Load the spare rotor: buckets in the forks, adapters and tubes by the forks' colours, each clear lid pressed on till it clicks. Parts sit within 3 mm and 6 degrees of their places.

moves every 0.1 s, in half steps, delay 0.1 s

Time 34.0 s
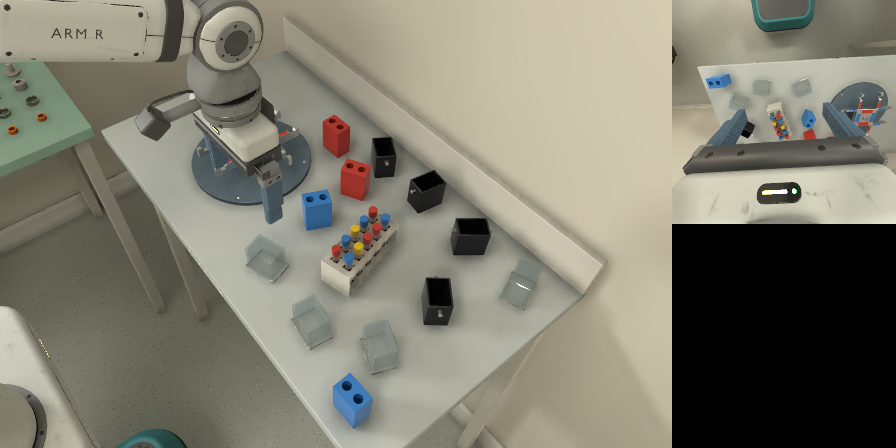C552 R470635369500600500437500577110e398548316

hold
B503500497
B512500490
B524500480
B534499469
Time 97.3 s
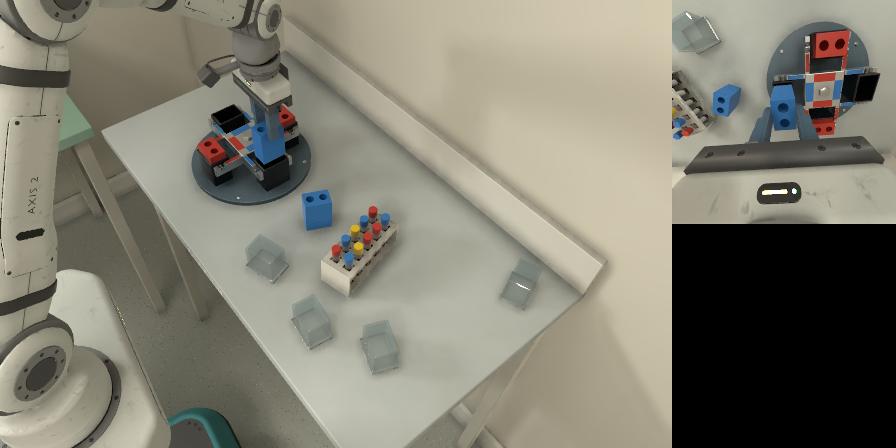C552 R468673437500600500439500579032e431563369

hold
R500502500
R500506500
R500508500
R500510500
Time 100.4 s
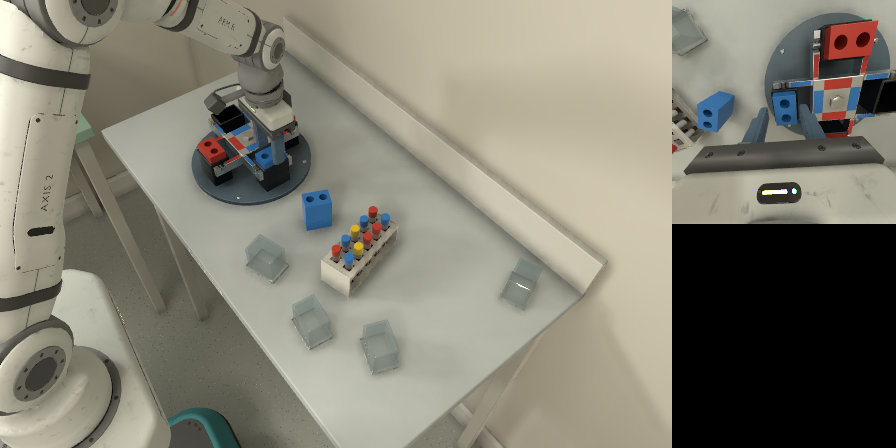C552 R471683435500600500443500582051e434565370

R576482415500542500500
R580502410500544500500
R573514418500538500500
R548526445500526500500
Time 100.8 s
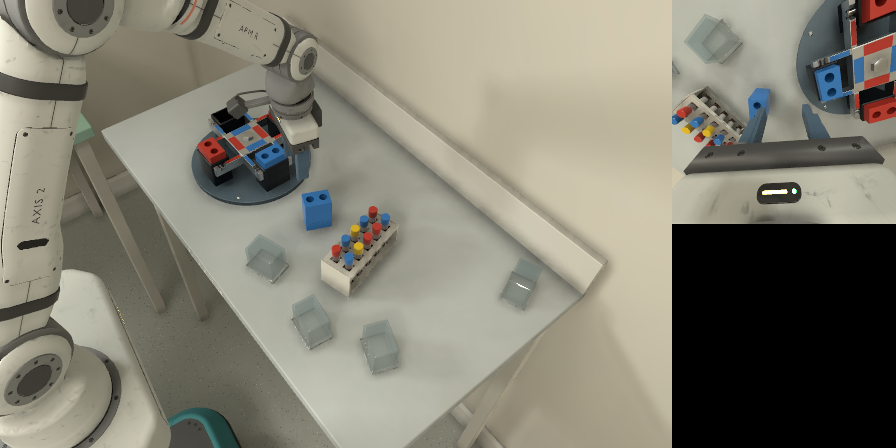C552 R485680418500600500468499595051e440562361

R525534473498514499500
R508528490
hold
R500502500
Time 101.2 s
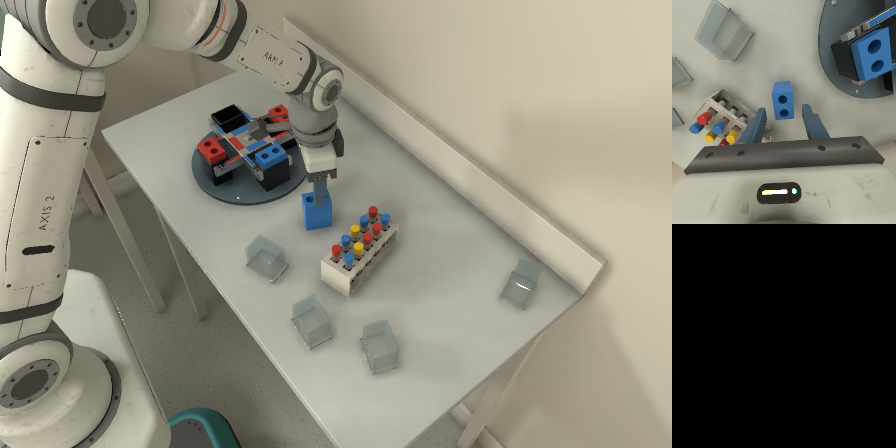C552 R490685413500600500477500597051e443564362

hold
hold
hold
R498504499
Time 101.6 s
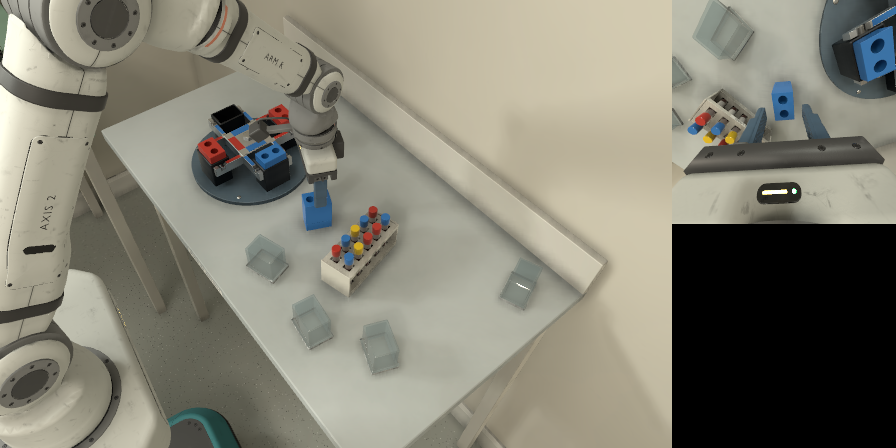C552 R490686413500600500477500597051e443564362

R498512499
R500524500
R500530500
R500526500
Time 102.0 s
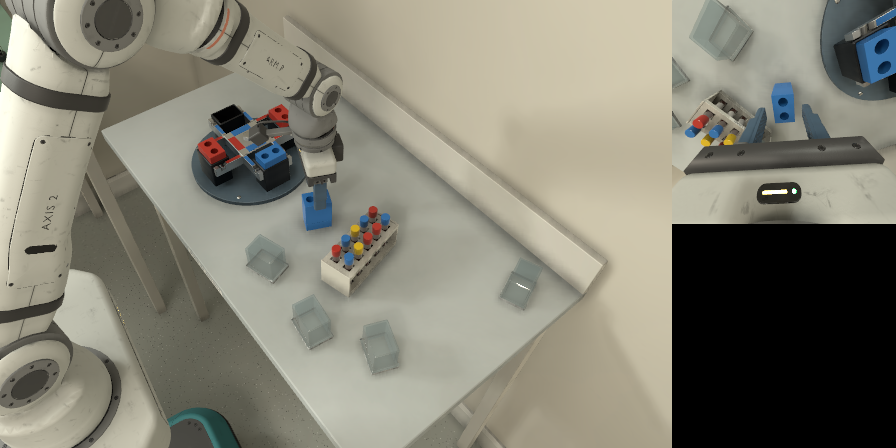C552 R490689413500600500477500597051e445566364

R499518502501500498472
hold
R500500500
hold
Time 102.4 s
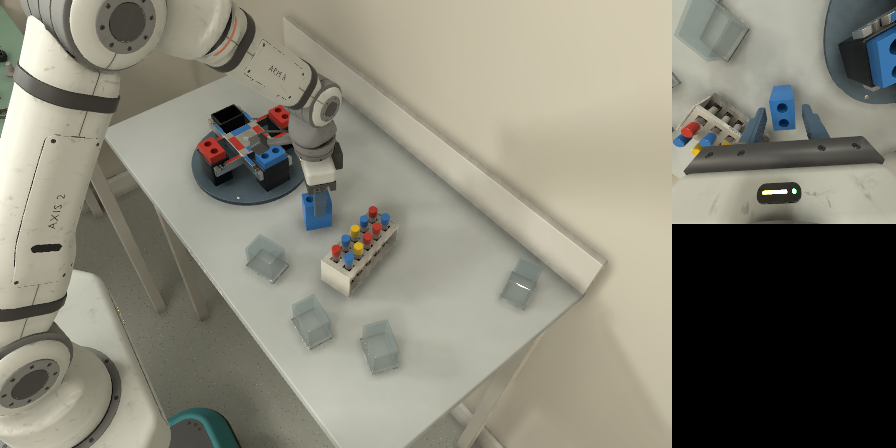C552 R490692413500600500477500597043e446567365

hold
hold
hold
hold
R498488499
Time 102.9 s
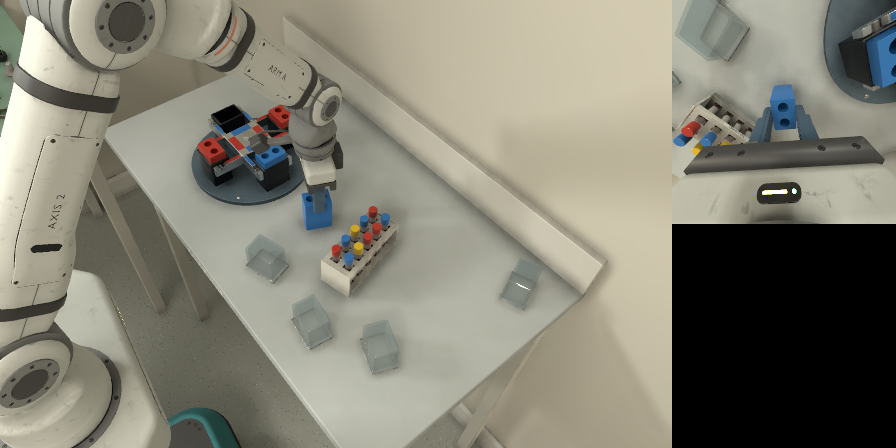C552 R490692413501600500477500597032e446567365

R498472499
R497444503
R493422508
R482410519499496502500
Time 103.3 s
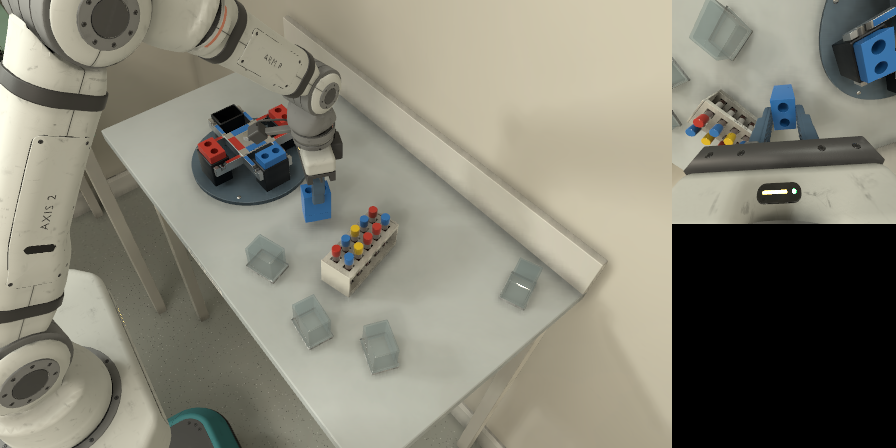C552 R490682414501600500477500597032e441563361

R470412534499492502500
R452428559500486500500
R434452580500484500500
R422476595500480500500
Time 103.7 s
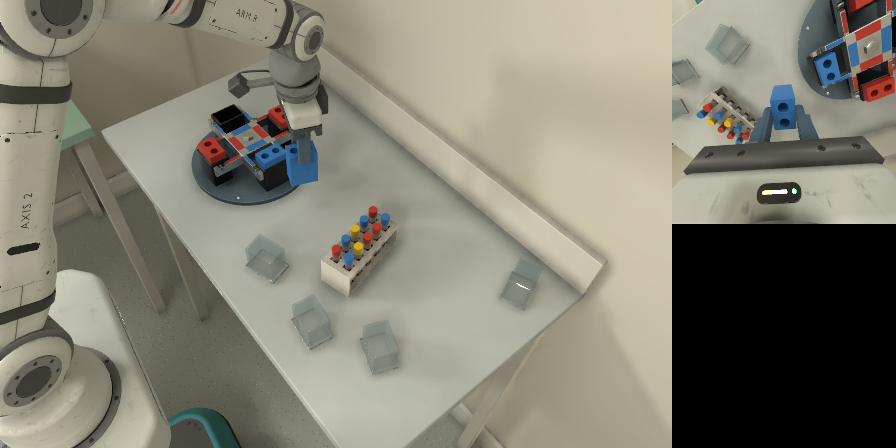C552 R480667425500600500468500595032e434560360

R417492601502478501500
R415498601502478501500
R415498601502478501500
R415498601500478500500
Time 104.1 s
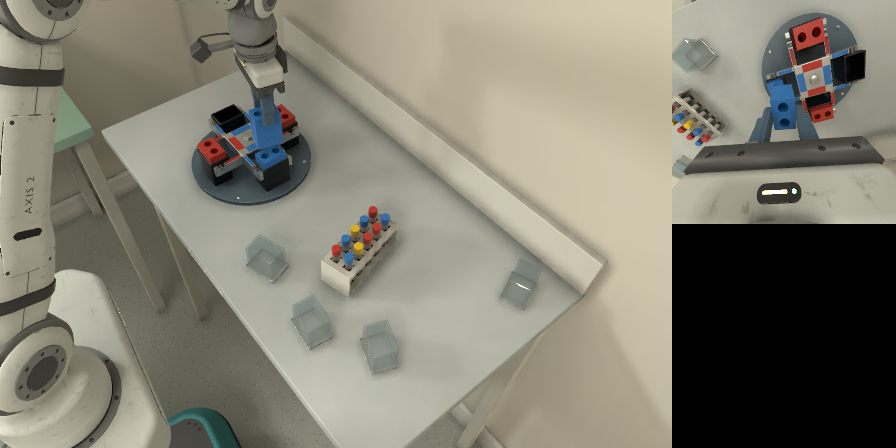C552 R463666446501600500454500589032e428563371

R417500601500480500500
R425504593501482503500
R434510580501482503500
R456520556502488501500
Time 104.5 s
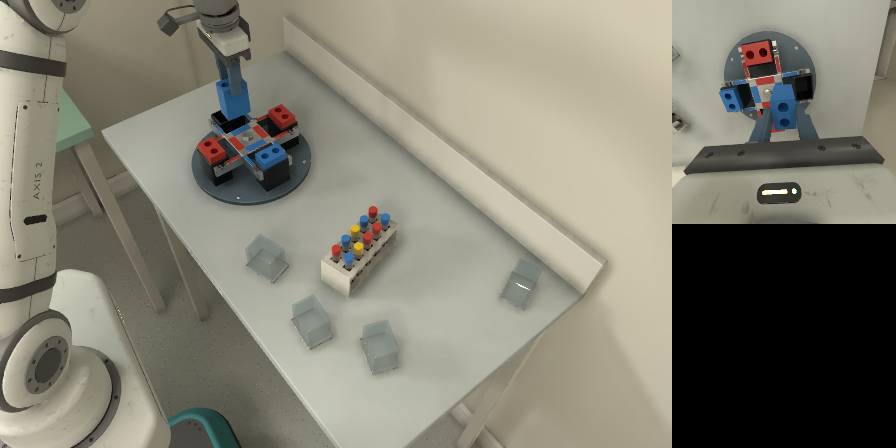C552 R448667465500600500442500582032e423571383

R473528533500494500500
R491524514502498501500
R497516503
R501506498
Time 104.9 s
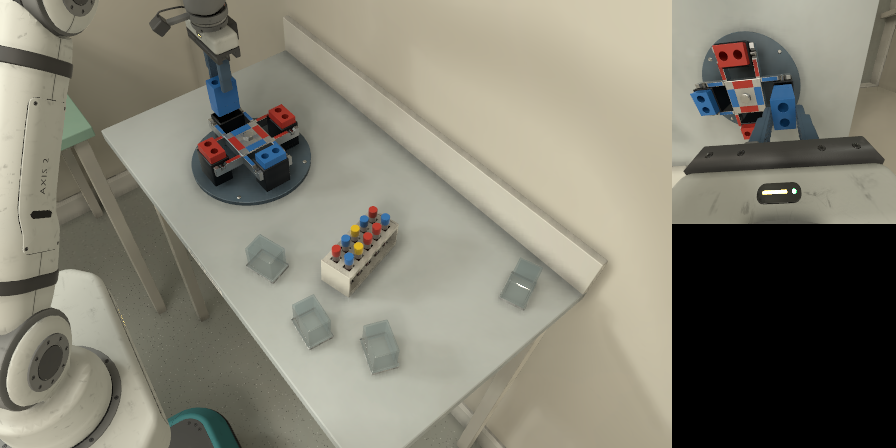C552 R444672469500600500440500580032e422574387

R501502498
hold
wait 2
R500502500
R502506501
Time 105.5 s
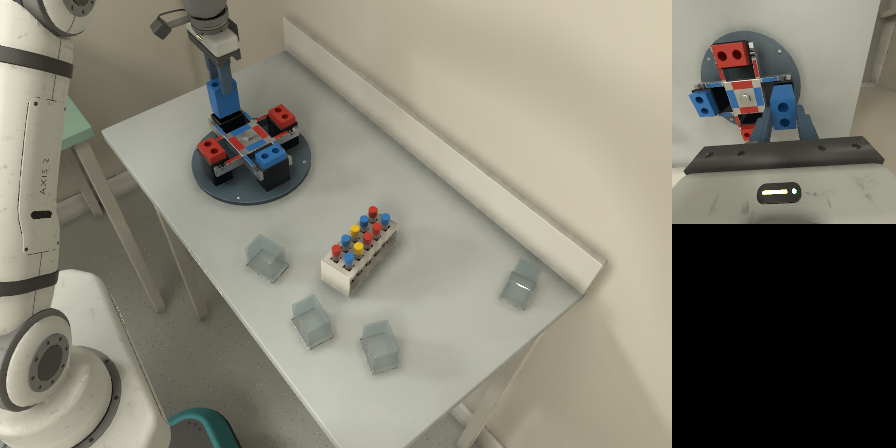C552 R444672469500600500440499580032e423574387

R502508501
R502510501
R500510500
R500512500
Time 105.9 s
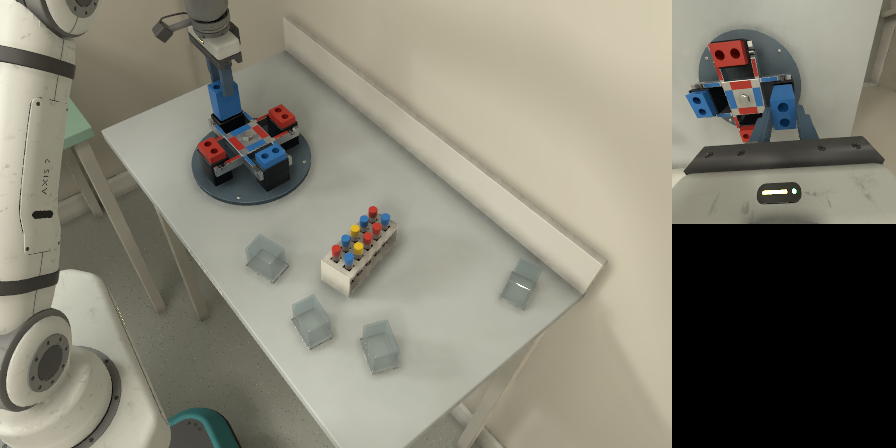C552 R445675469500600500440500580032e423575388

R500510500
R500510500
R500508500
hold
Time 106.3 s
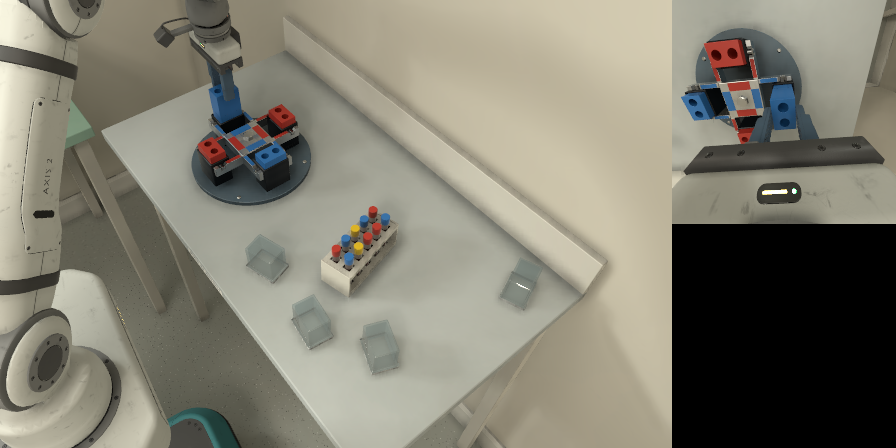C552 R445677469500600500440500580032e423576389

hold
hold
R501506498
R501518498
R500532500498498499500
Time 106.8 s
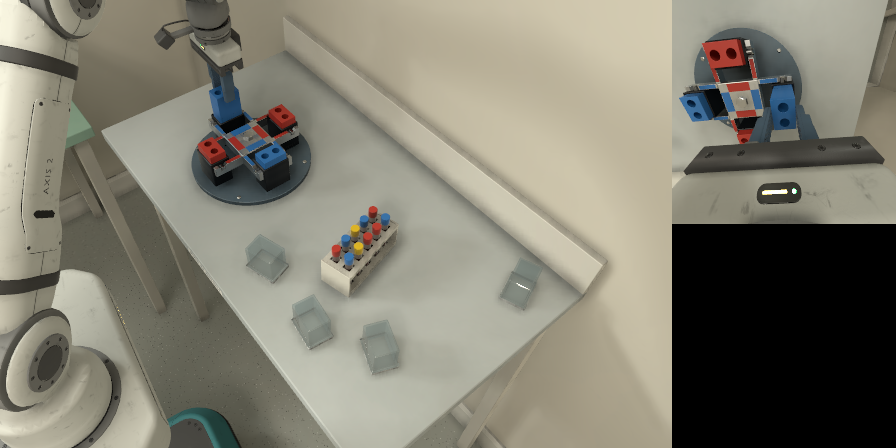C552 R445679469500600501440499580032e423576389

R500542500
R498546499
R498540499
R500524500
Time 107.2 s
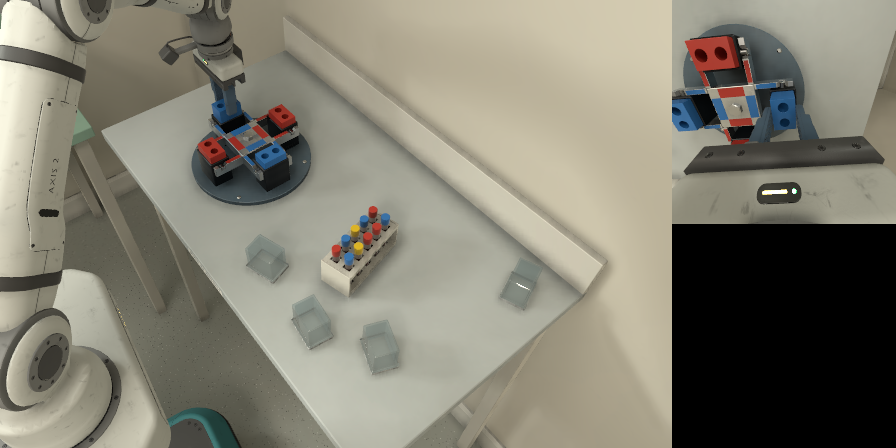C552 R444688469500600500439500579032e424580392

R500512500500500500511
hold
R500502500
hold
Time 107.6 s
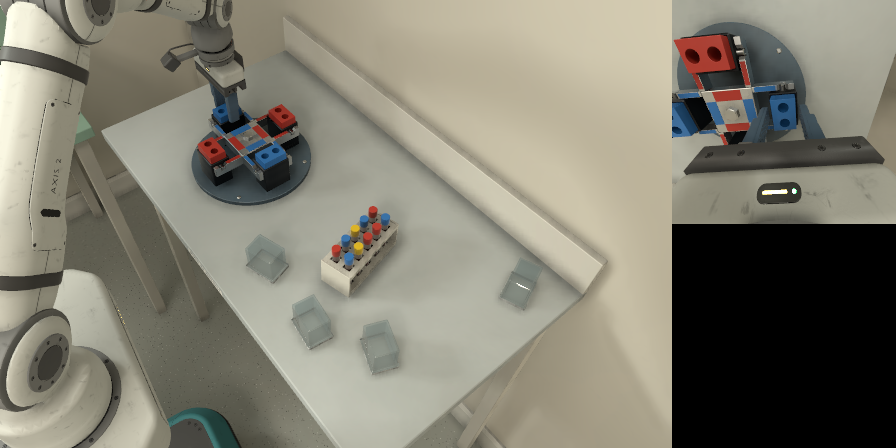C552 R444689469500600500439500579043e424581393

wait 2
R500486500
R503472497500500500480
R518454481500504500500
R537448463500508500500
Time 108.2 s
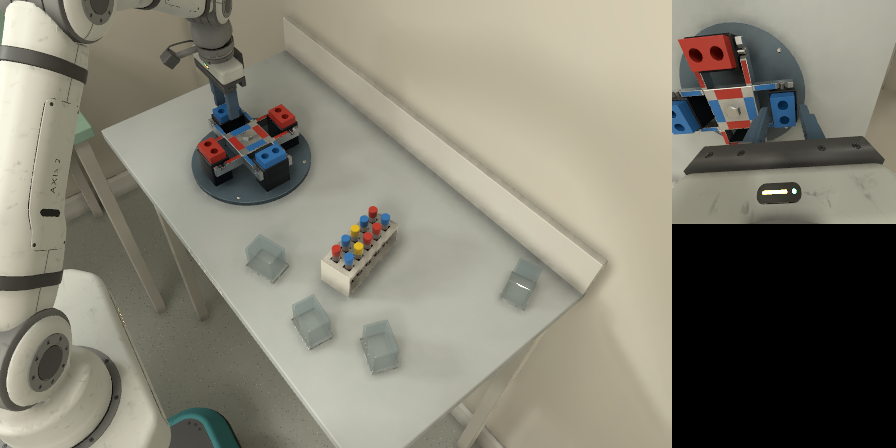C552 R445685469500600500439500579043e424578391

R565458439500514500500
R585476421500518500500
R598490410500520500500
R601494407500520500500
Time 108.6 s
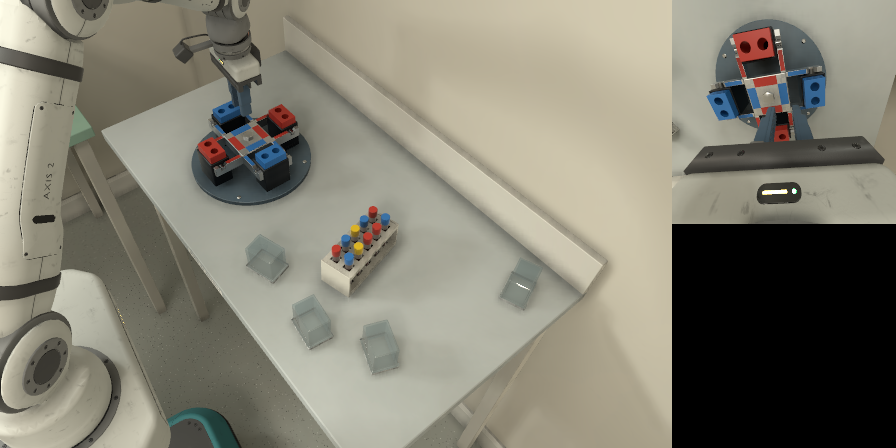C552 R459678456500600500448500585023e430570380

R601494406500520500500
R603494408500520500500
R601494407498520499500
R601494407499520497500
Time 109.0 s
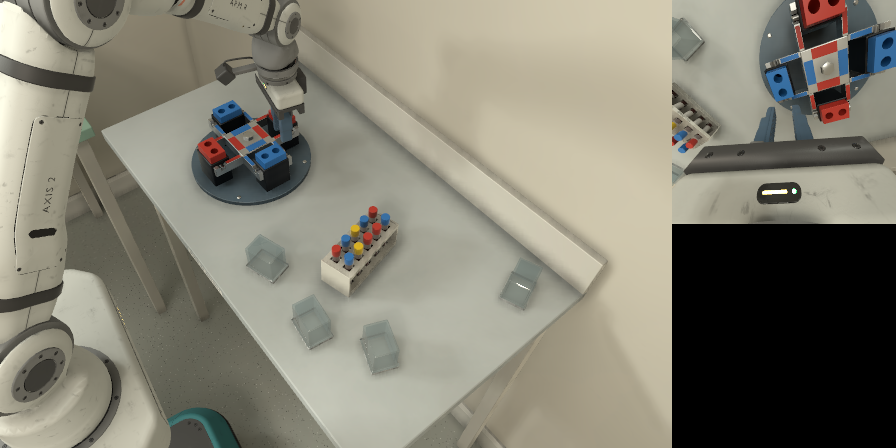C552 R480677436499600501461499592023e439566370

R601494406499520497500
R601494406498520499500
R601494407500520500500
R600496409500520500500
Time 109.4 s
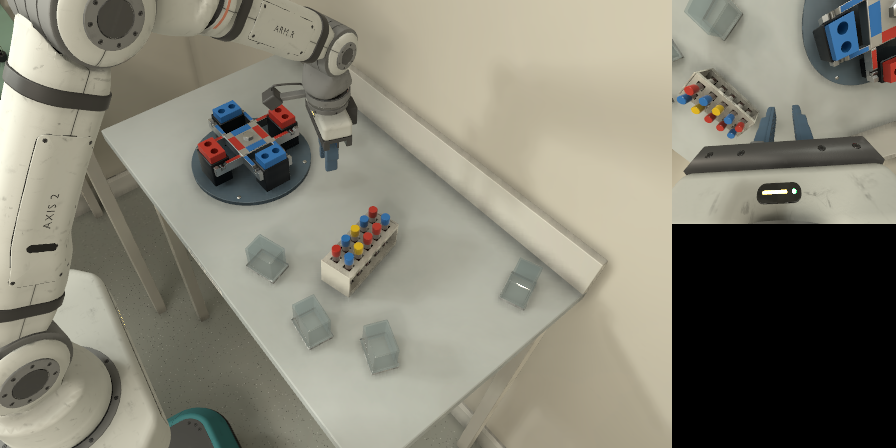C552 R501676417500600500475500597023e447565361

R592502415498518499500
R581510426498516499500
R554524452498512499500
R529532474
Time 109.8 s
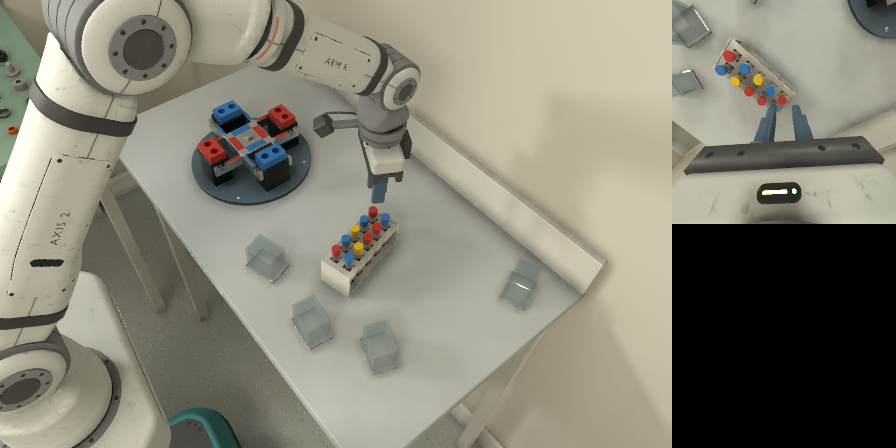C552 R519677401500600500487500599023e456568355

R507526492
R501512498501500498500
hold
R500500500
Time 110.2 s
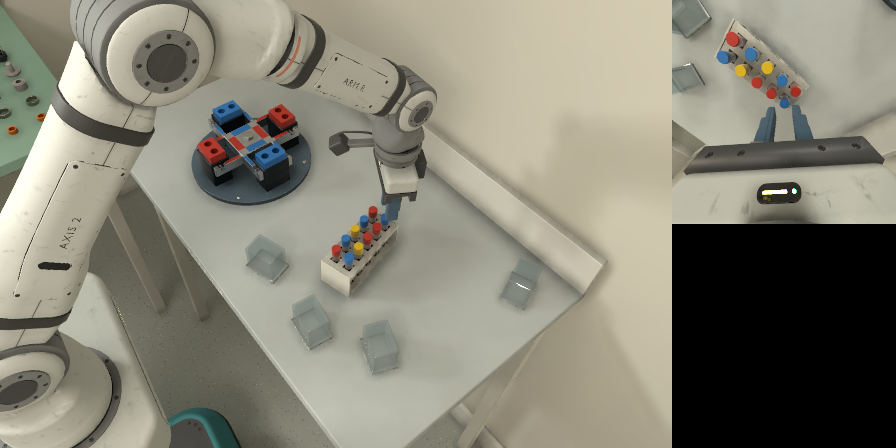C552 R521681399500600500488500599023e457569356

hold
R500500500
hold
R499506502
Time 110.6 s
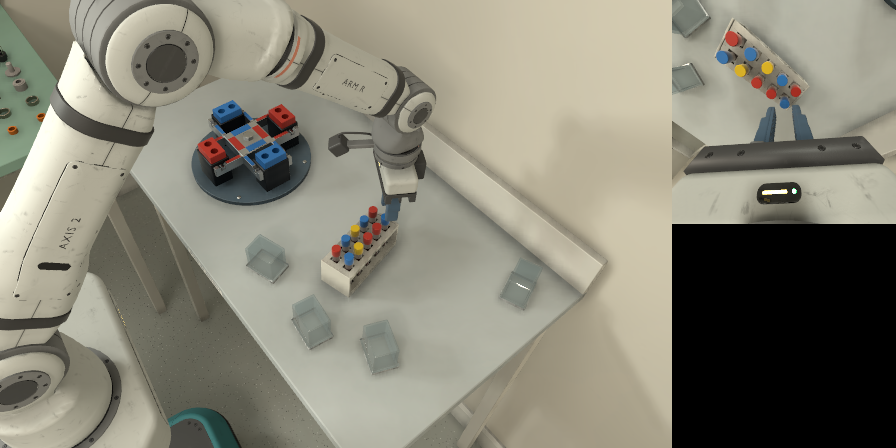C552 R521681399500600500488500599023e457569356

R499514502
R499526502
R500532500
R500530500
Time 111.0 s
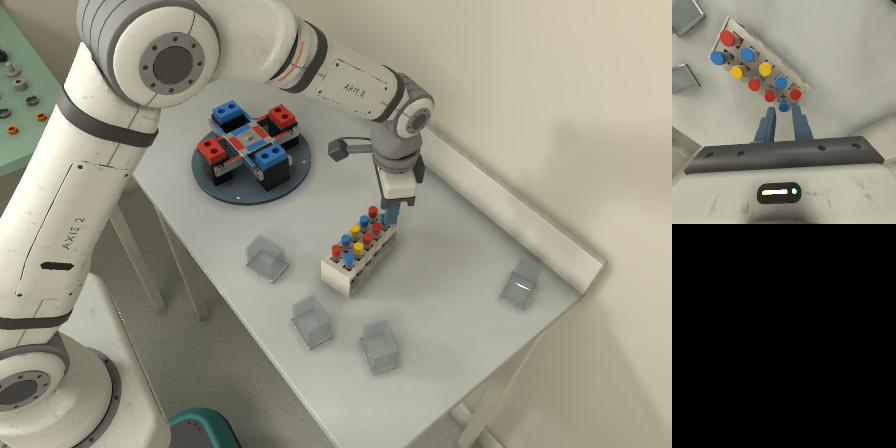C552 R521686399500600500488500599023e459571357

R502522501500500500485
hold
hold
hold
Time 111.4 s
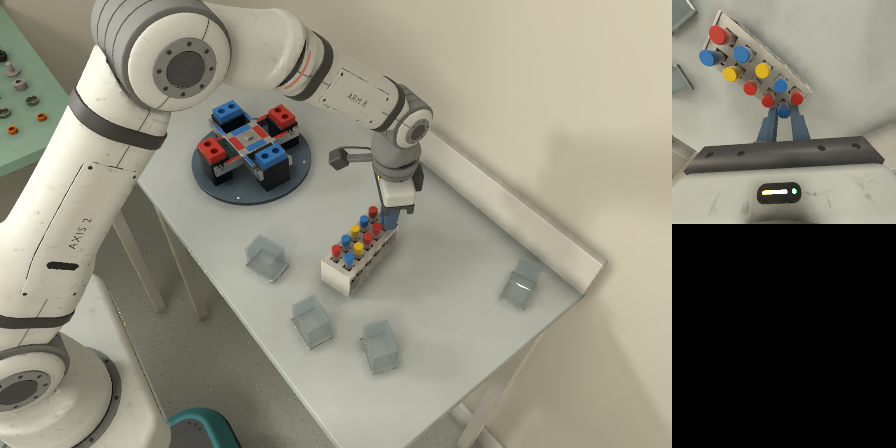C552 R521689399500600500488500599015e460572358

R498498499
hold
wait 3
R500486500
R500470500
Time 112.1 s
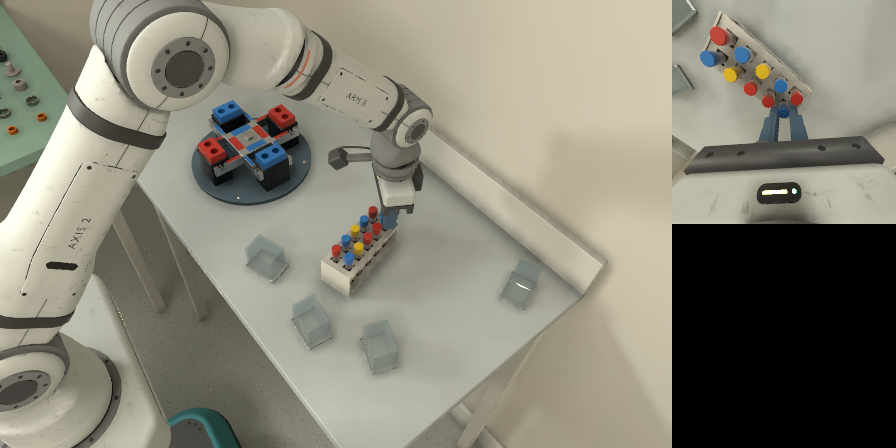C552 R521689399500600500488500599014e460572358

R500444500
R500424500
R499410497
R493408502
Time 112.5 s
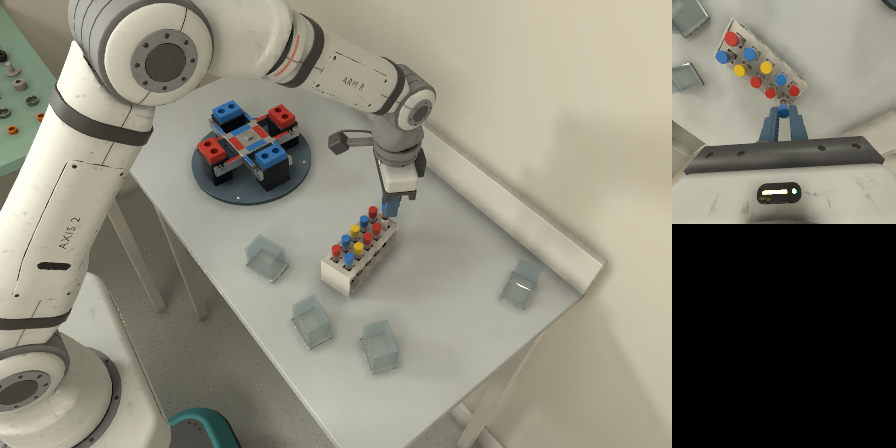C552 R521676399500600500488500599014e455567354

R470422519
R440442540
R412466559
R397484570
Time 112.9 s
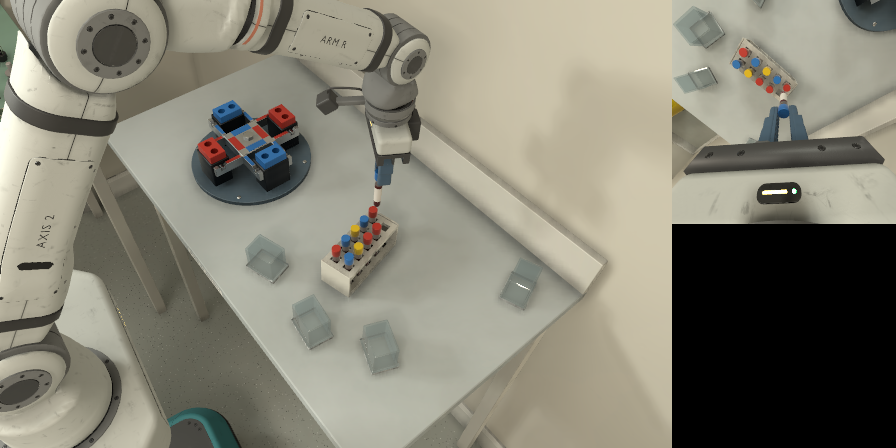C552 R513662404501600500489500599014e445561353

R390494576
R388498578
R386498577
R388498576
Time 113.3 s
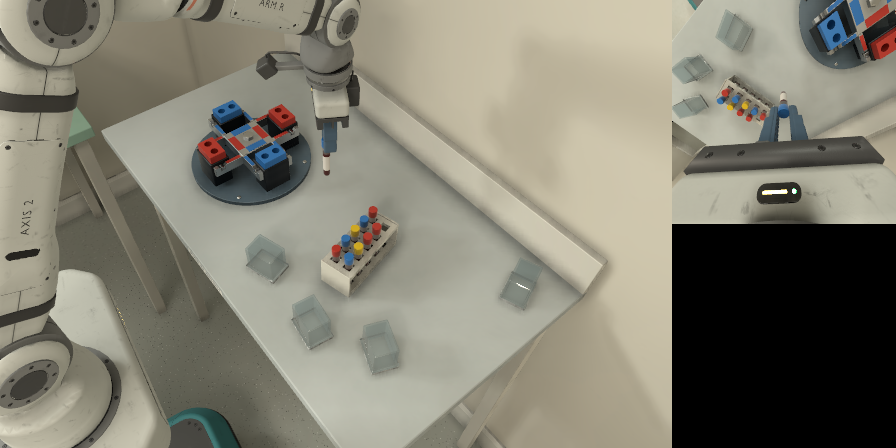C552 R490660420501600500488500599014e435559357

R395504570
R409510562
R437522543
R465528525
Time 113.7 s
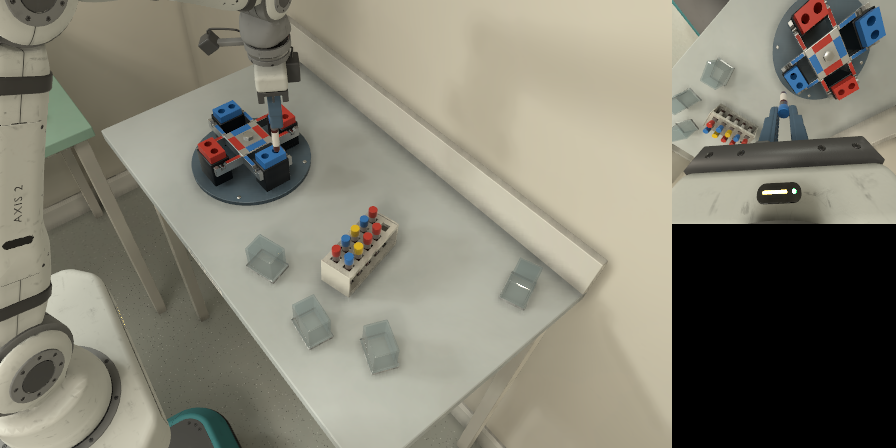C552 R470661434501600500488500599014e428559363

R486524510
R497516503
R500508500
R500504500
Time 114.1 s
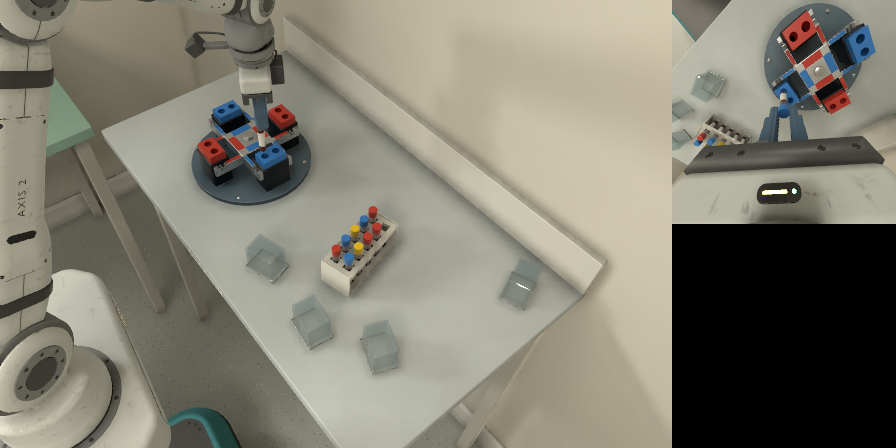C552 R467666436500600500488500599014e429560365

hold
hold
R500506500
R502514501
R502520501
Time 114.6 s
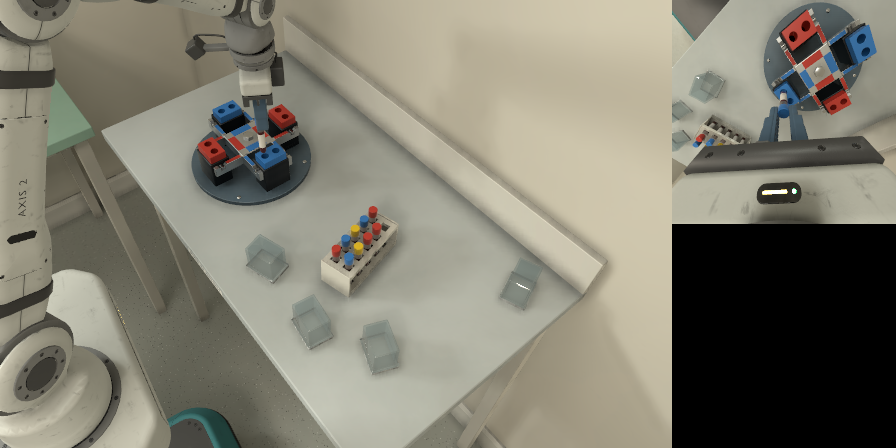C552 R467667436500600500488500599014e429561365

R502524501
R500534500
R498546499
R499548502
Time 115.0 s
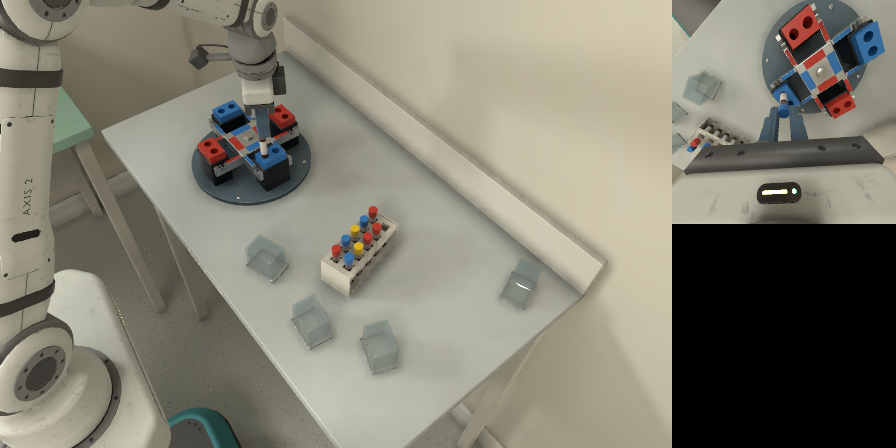C552 R467673436500600500488500599014e431563368

R499542502
R498530499
R498514499500500500511
R500504500
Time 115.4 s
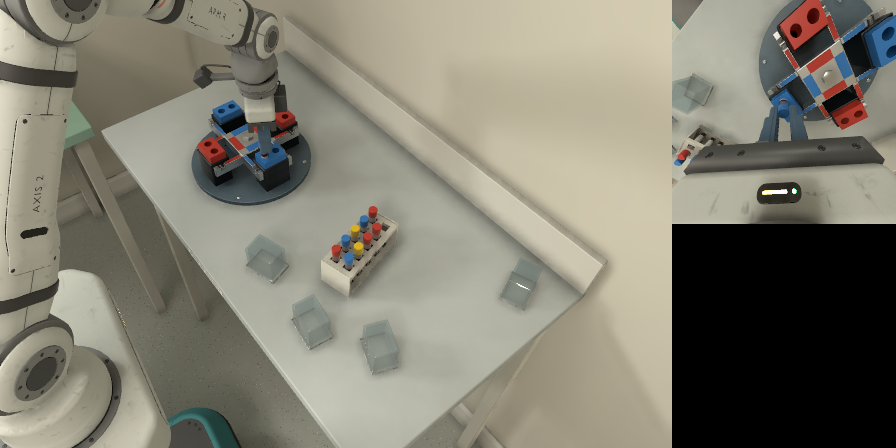C552 R467681436500600500488500599014e432565371

hold
hold
hold
hold
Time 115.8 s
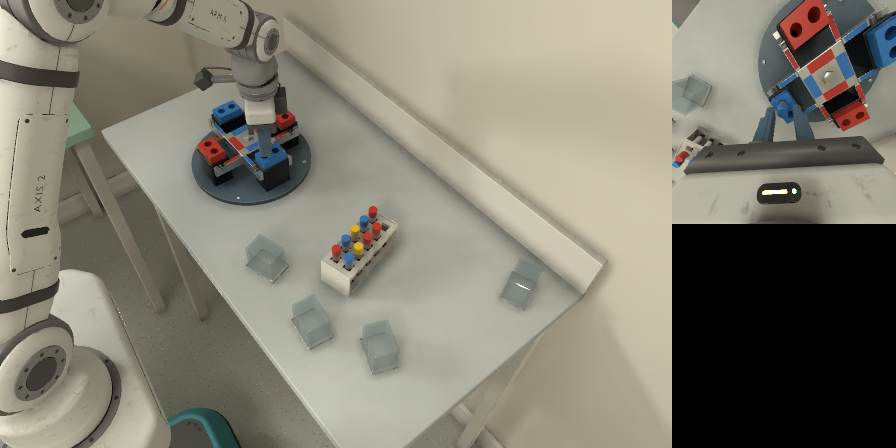C552 R467681436500600500488500599025e432565371

R500488500
R501476498
R507458488500500500497
R515450471
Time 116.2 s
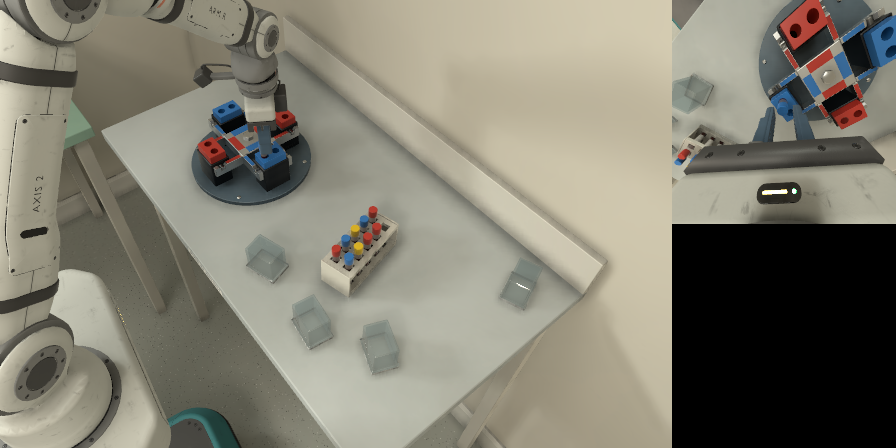C552 R467678436500600500488500599025e431563369

R532460442
R548480418
R559496400
R561502395
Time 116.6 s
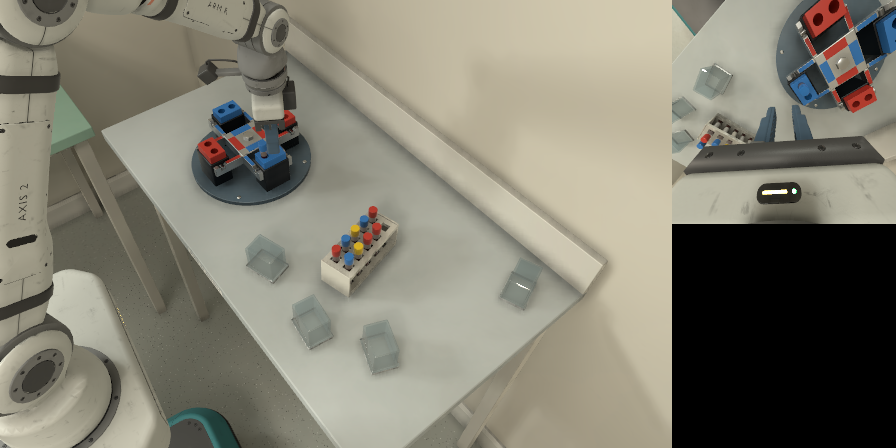C552 R475671423500600500488500599022e432558358

R561504393
R561506393
R560508396
R559510400
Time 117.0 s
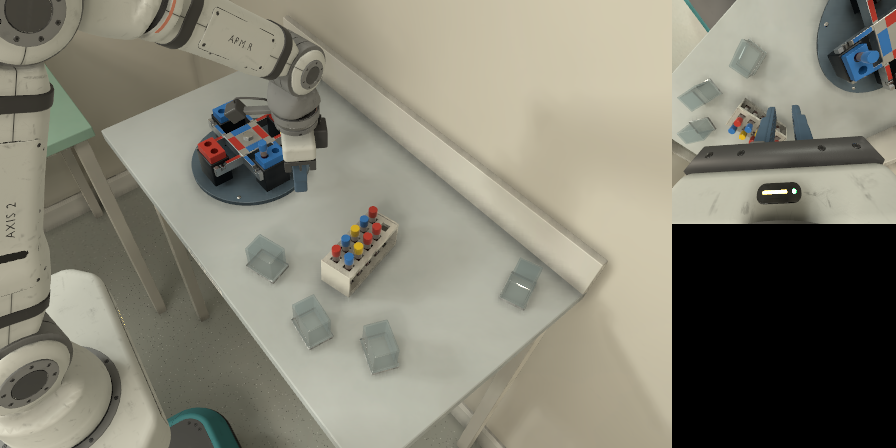C552 R487673401500600500488500599022e435556349

R553518411
R543528424
R528536453
R512536479
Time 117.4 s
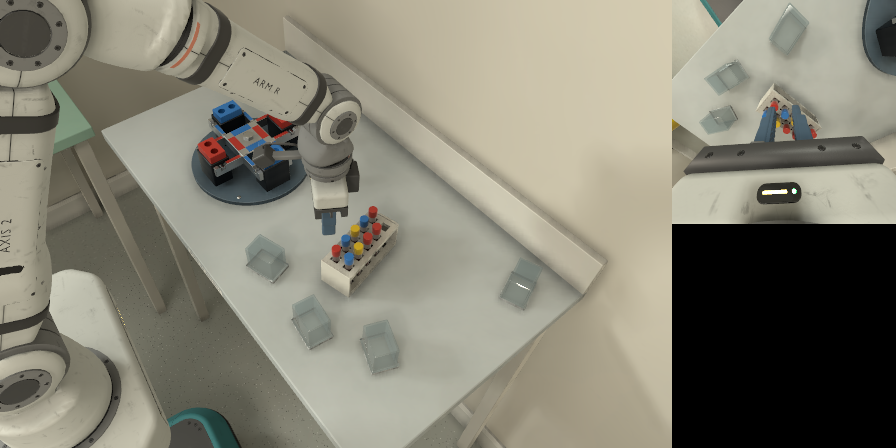C552 R497677384500600500489500599022e440556344

R502526494
R500512500
hold
hold
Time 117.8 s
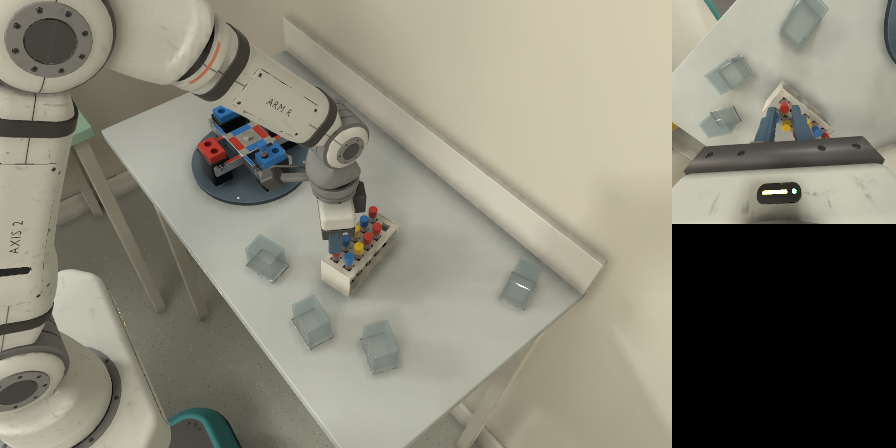C552 R498681382500600500488500599022e442557345

hold
R500506500
R500514500
R500526500
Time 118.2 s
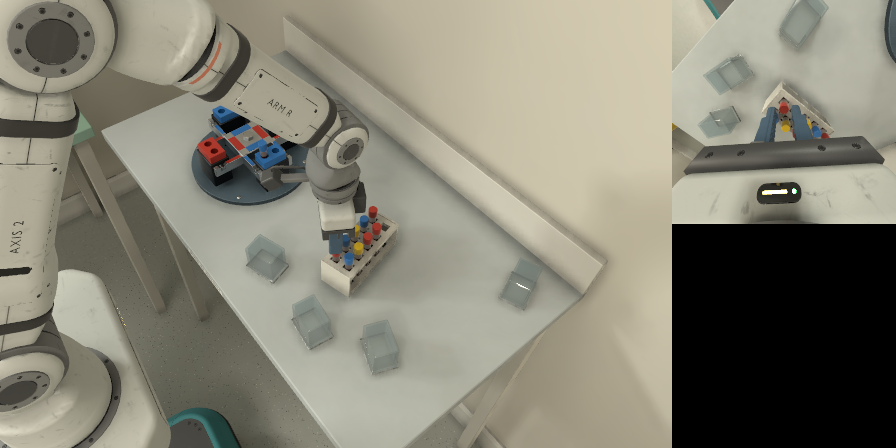C552 R498683382500600500488500599022e443558346

R498534499
R498530499
R500520500500500500486
hold
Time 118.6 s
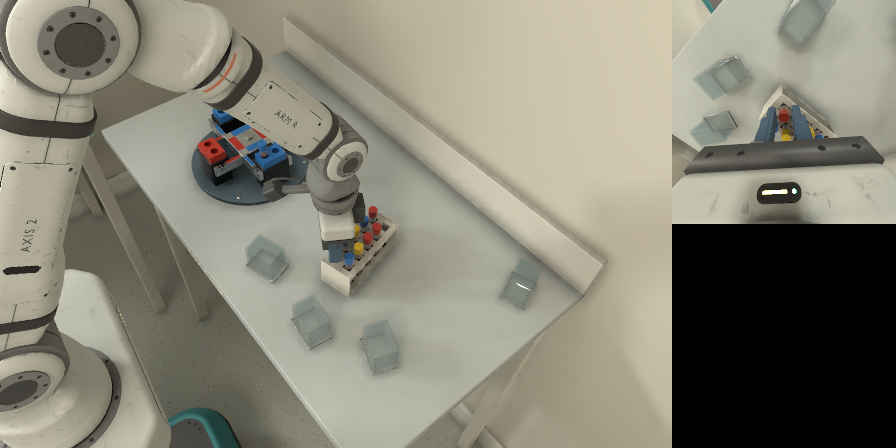C552 R498688382500600500488500599021e446560348

hold
hold
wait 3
R498488499
R498472499
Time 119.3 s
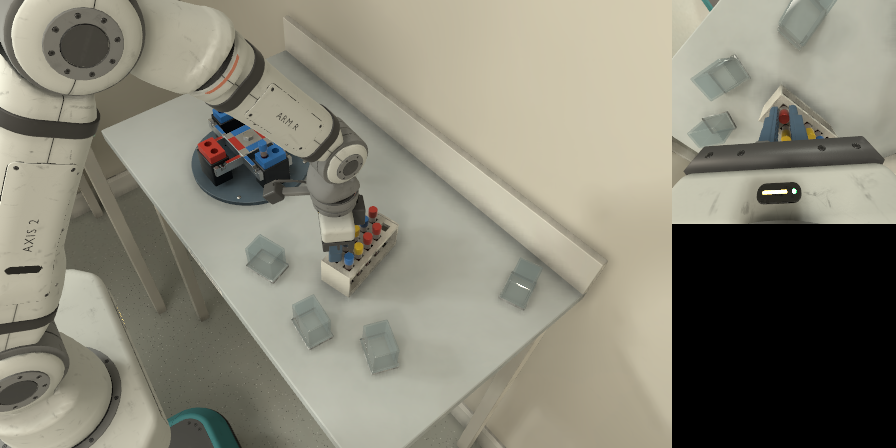C552 R498689382500600500488500599014e446560348

R500448500
R500428500
R494414504
R484414513
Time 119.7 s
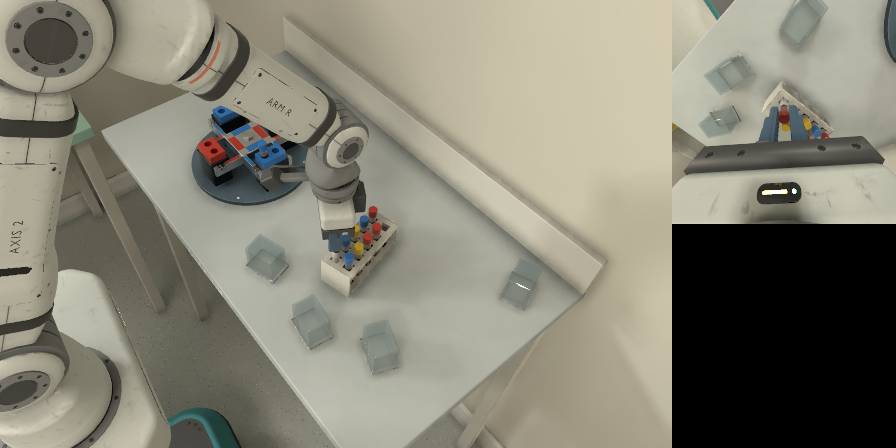C552 R498677382500600500488500599014e439555343

R460430538
R438450564
R418470582
R411484589
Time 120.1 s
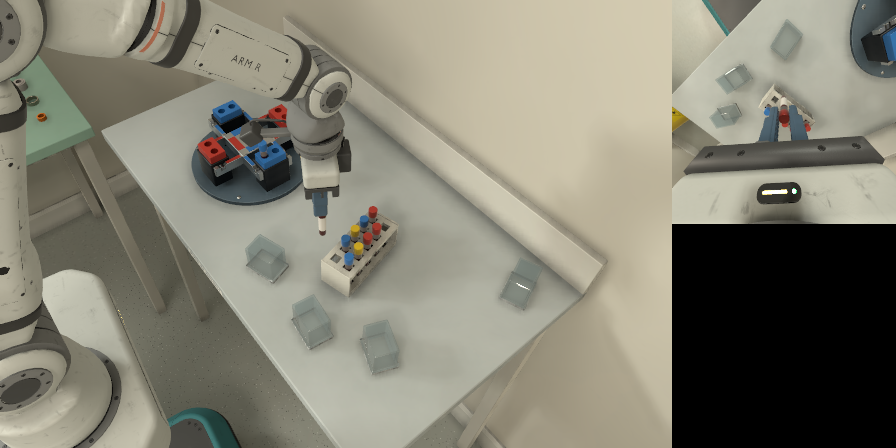C552 R489664392501600500488501599014e429552342

R406492591
R407494594
R406496593
R406496593
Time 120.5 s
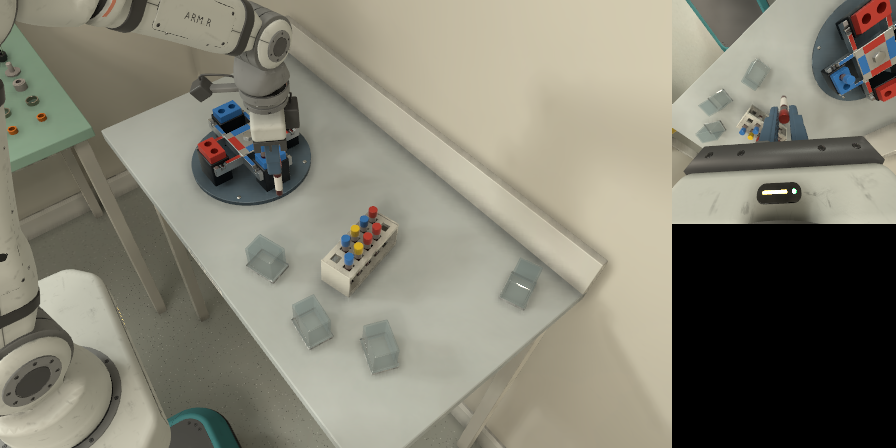C552 R470662410501600499488501599014e423552348

R407494594
R410494592
R415500586
R425508575
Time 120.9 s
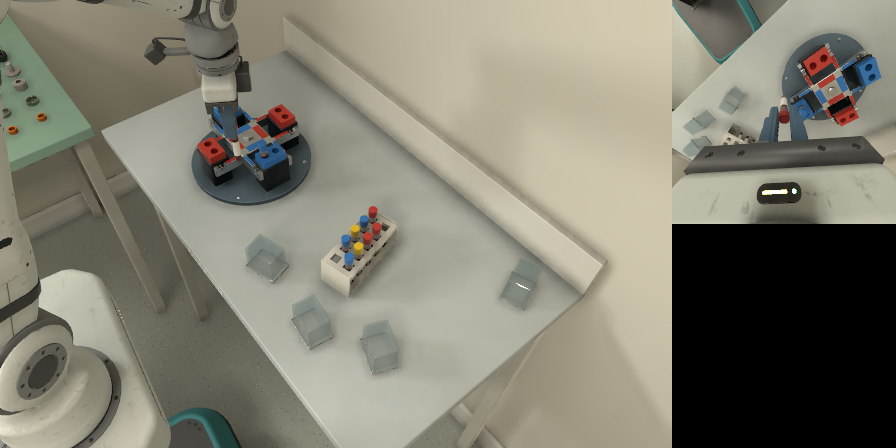C552 R451660429501600499488501599014e419555357

R448520553
R472528530
R489526513
R497516503
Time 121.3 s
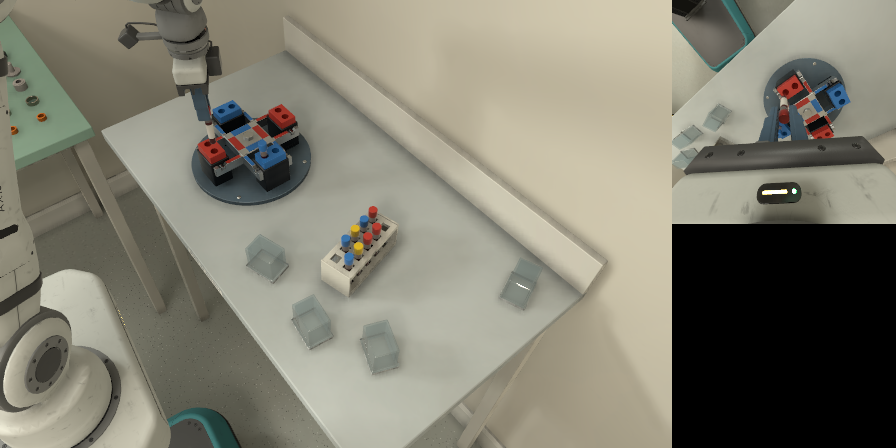C552 R441665439500600500488501599014e418557363

R500508500
hold
R500502500
hold
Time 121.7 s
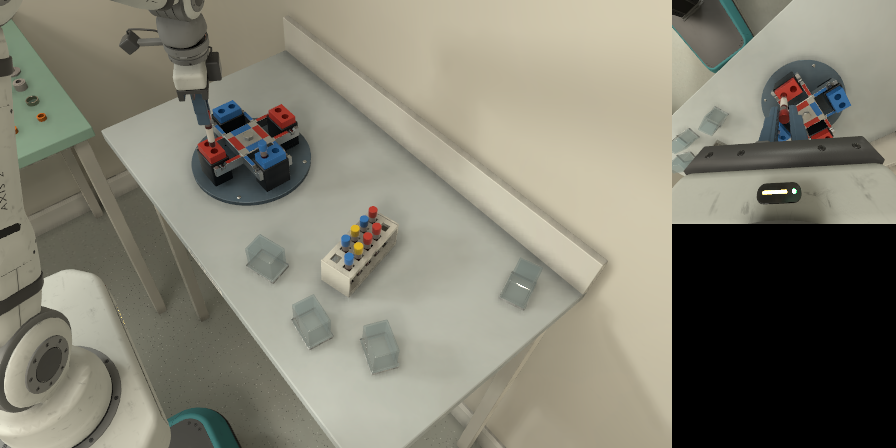C552 R441666439500600500488500599014e418557364

hold
hold
R500506500
R500512500
R500520500
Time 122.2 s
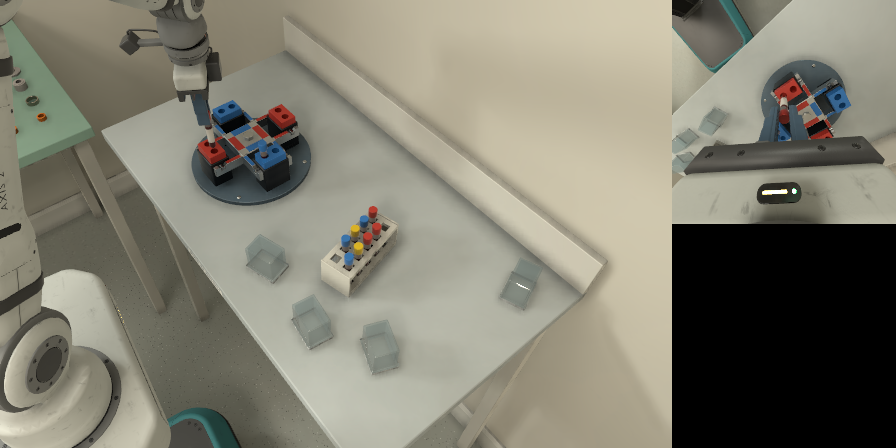C552 R441667439500600500488500599014e418558364

R498524499
R498536499
R500544500
R502548501
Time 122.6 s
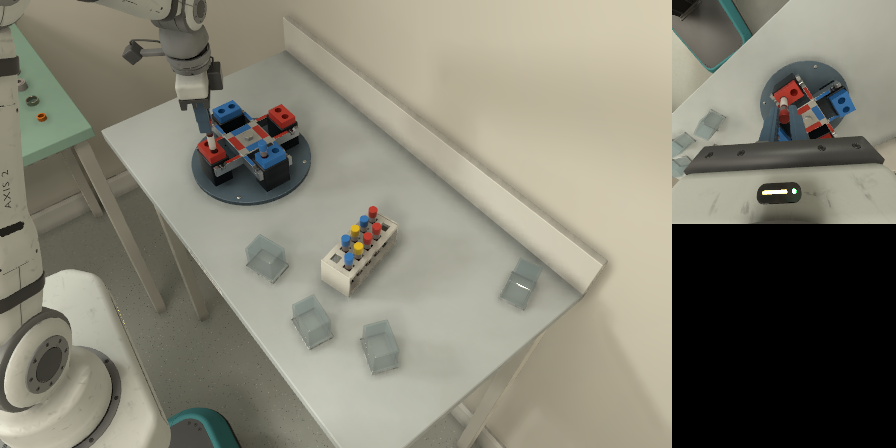C552 R441673439500600500488500599014e419560368

R500544500
R500530500
R500514500502500501511
hold
